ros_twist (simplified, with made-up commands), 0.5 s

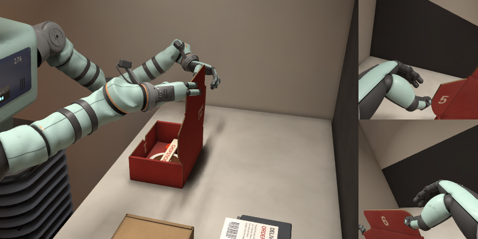R 584 41 1096, 5 94 -33, 99 1 17, 31, tips 13 17 105, 18 61 105, 3 61 105. L 564 372 983, 22 -89 -41, -97 -23 -1, 30, tips 13 -18 104, 18 -61 105, 4 -61 105. Base. Camera 834 -853 1467, -25 86 -44, 96 28 0

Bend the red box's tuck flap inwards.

right_twist: {linear: {x: -0.001, y: 0.067, z: -0.030}, angular: {x: 0.00, y: 0.00, z: 0.00}}
right_gripper: {position: 0.032}
right_thumb: {thumb_x: 0.000, thumb_y: 0.000, thumb_z: 0.000}
right_index: {index_x: 0.000, index_y: 0.000, index_z: 0.000}
right_middle: {middle_x: 0.000, middle_y: 0.000, middle_z: 0.000}
left_twist: {linear: {x: 0.029, y: 0.009, z: 0.012}, angular: {x: -0.11, y: -0.03, z: 0.03}}
left_gripper: {position: 0.030}
left_thumb: {thumb_x: 0.000, thumb_y: 0.000, thumb_z: 0.000}
left_index: {index_x: 0.000, index_y: 0.000, index_z: 0.000}
left_middle: {middle_x: 0.000, middle_y: 0.000, middle_z: 0.000}
cmd_vel: {linear: {x: 0.000, y: 0.000}, angular: {z: 0.000}}
